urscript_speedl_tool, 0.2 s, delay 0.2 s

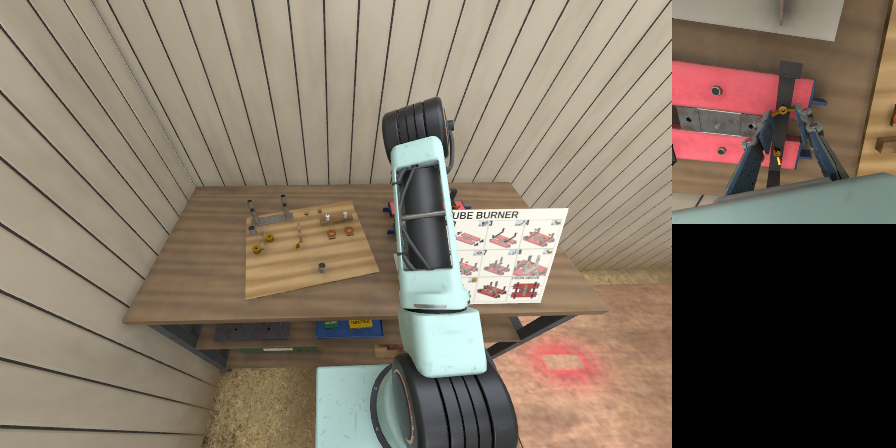R 268 667 616, -1 100 1, -92 0 -40, 35. Base. Head -2 48. Camera 727, 0 75 66, 100 0 0

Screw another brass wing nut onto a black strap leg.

speedl(in_tool([0.000, 0.000, 0.000, 0.00, 0.00, 0.00]), a=5)
rq_move(172)
set_base([0.000, 0.000, 0.00])
set_head([0.00, 0.00])
